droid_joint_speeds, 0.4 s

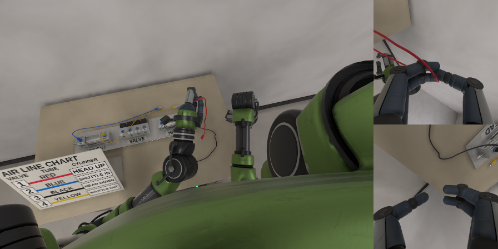R joints 23 -16 121 -29 -106 -73, 343 -361 1033, 27 7 -96, 67 71 23, 25, tips 0 -21 130, 12 21 130, -12 20 130. L joints -71 -13 134 -84 -44 -98, 364 -152 1340, 76 -56 -34, 44 6 90, 0, tips 0 1 126, 12 -2 129, -12 -2 129. Torso joints 841. Base. Head -19 67. Camera 82 -20 1823, 38 -13 -92, -32 -95 0

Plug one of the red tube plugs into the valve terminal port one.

[0.01, -0.03, 0.03, 0.00, 0.01, -0.01, 0.80, 0.000, 0.000, 0.000, 0.000, 0.000, 0.000, 0.000, 0.000, 0.000, -0.04, -0.01, 0.01, -0.03, -0.03, 0.00, 1.00, 0.000, 0.000, 0.000, 0.000, 0.000, 0.000, 0.000, 0.000, 0.000, 0.000, 0.017, 0.000, 0.000, 0.00, 0.00]
